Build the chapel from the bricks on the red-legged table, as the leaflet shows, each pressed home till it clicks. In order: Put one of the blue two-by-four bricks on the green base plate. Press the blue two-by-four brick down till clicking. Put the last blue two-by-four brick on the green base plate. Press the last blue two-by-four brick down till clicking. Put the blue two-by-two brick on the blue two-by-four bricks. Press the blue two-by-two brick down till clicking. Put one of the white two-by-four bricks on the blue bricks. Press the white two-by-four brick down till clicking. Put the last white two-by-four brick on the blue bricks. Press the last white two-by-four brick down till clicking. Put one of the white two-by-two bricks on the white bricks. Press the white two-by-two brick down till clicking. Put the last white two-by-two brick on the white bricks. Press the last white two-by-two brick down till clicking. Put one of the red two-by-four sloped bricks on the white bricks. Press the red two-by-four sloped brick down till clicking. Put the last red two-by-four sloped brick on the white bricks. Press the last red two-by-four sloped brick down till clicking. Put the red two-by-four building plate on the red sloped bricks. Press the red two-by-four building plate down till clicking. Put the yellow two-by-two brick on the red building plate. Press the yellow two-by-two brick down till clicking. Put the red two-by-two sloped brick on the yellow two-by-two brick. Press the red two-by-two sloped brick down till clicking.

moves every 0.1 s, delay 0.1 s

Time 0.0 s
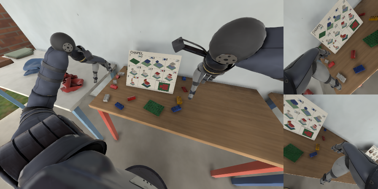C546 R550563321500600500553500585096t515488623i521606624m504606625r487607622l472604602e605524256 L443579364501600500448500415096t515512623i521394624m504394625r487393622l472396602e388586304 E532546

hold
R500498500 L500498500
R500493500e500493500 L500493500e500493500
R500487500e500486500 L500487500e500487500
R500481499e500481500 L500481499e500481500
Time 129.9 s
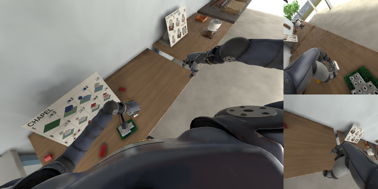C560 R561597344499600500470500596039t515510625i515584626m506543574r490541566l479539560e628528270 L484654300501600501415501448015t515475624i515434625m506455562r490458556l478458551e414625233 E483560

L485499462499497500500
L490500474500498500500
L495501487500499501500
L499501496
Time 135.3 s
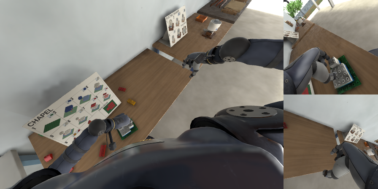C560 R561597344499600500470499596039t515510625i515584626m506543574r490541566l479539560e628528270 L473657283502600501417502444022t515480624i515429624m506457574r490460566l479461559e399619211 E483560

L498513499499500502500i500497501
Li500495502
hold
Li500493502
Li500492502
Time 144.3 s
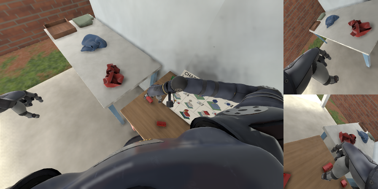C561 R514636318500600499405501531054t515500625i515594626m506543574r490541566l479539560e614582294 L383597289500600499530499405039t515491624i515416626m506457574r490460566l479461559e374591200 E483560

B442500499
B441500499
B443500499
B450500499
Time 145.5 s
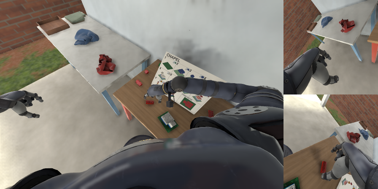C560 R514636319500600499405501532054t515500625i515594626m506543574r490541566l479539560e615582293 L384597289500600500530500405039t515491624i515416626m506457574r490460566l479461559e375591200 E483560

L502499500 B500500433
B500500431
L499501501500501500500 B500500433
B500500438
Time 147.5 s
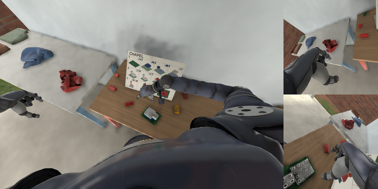C560 R498646324501600499400501509054t515500625i515594626m506543574r490541566l479539560e599595302 L383597289500600500530500405039t515491624i515416626m506457574r490460566l479461559e374591200 E483560

R463522512501484501500
R463523513501484501500
R464524513500484500500
R465523513500484500500
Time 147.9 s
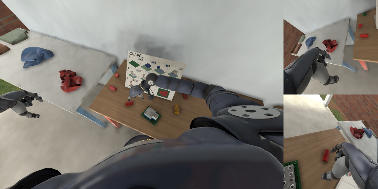C560 R482656330501600499401501484054t515500625i515594626m506543574r490541566l479539560e579601311 L383597289500600500530500405039t515491624i515416626m506457574r490460566l479461559e374591200 E483560

R472518510501487501500
R482513506501492501500
R492506503501496500500
R498501501
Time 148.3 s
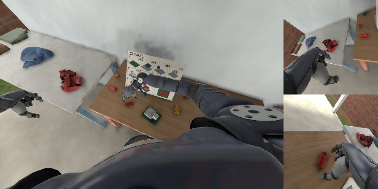C560 R474662333500600500404500471054t515500625i515594626m506543574r490541566l479539560e569603313 L383597289500600500530500405039t515491624i515416626m506457574r490460566l479461559e375591200 E483560

hold
hold
R497506498
R494512497499500501500
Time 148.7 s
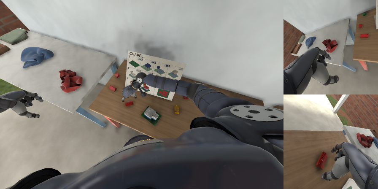C560 R473662333500600500405500470054t515500625i515594626m506543574r490541566l479539560e567603314 L383597289500600500530500405039t515491624i515416626m506457574r490460566l479461559e374591200 E483560

R495516497
R498517499
R501516500
R501513500
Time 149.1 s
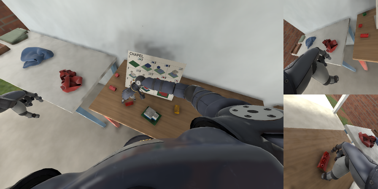C560 R471669332500600499405499470054t515500625i515594626m506543574r490541566l479539560e565606312 L383597289500600500530500405039t515491624i515416626m506457574r490460566l479461559e374591200 E483560

R500508500
R499504500
R500502500
hold
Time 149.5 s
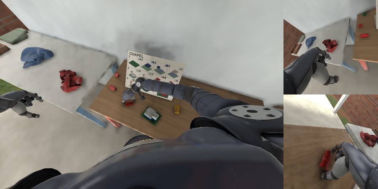C560 R471673332499600499405499470054t515500625i515594626m506543574r490541566l479539560e564607311 L383597289500600500530500405039t515491624i515416626m506457574r490460566l479461559e374591200 E483560

Rt500503500i500497500
Rt500511500i500489500
Ri500489500
Rt500511500i500490500
Rt500505500i500496500l500500499
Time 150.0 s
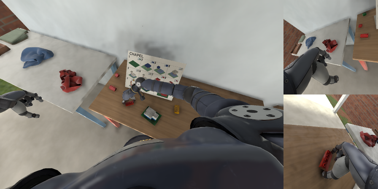C560 R471672332500600499405499470041t515507625i515584626m506543574r490541566l479539560e564607311 L383597289500600500530500405039t515491624i515416626m506457574r490460566l479461559e374591200 E483560

Rt501512499i501489499m500500497r500500497l501500497
Rt501517499i501483499
Rm500500497r500500497l501501497
Rt501519498i502482498m500500497r500500497l501500497
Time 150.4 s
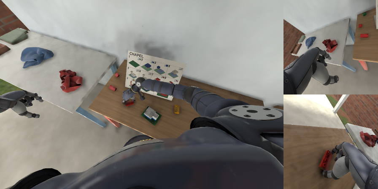C560 R471672332500600499405499470039t515509624i515583626m506543572r490540563l479539557e564607311 L383597289500600500530500405039t515491624i515416626m506457574r490460566l479461559e374591200 E483560

Rm500500497l500500498
Rm500500497r500500497l500500498
R500500500m500500497r500500497l500500498
R500495500
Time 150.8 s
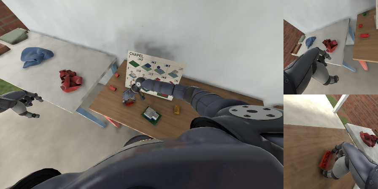C560 R471672332499600499405499470038t515510624i516582626m506543567r490540560l479539554e564607311 L383597289500600500530500405039t515491624i515416626m506457574r490460566l479461559e374591200 E483560

R501488499i501482498m500500497r500501497l500501498
R507478497501506500500
R513471494500512500500
R519470492500515500500m500501498r499501499l500501499
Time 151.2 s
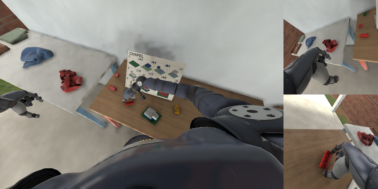C560 R475664331500600500402500479038t515510624i515582626m506543565r491541557l479540552e571605311 L383597289500600500530500405039t515491624i515416626m506457574r490460566l479461559e375591200 E483560

R522473491500517500500
R524478489499518500500
R525481489499517500500m500501499r500502499l500501500
R526485489500517500500
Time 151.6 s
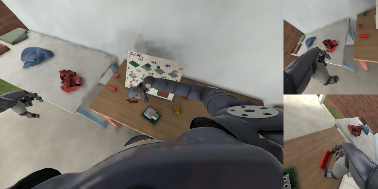C560 R483654327499600500400499502039t515510624i515582626m506544563r490542556l478541551e582603307 L383597289500600500530500405039t515491624i515416626m506457574r490460566l479461559e374591200 E483560

R528488488500517500500
R529491487499517499500
R530494488499517499500
R530497488500517500500
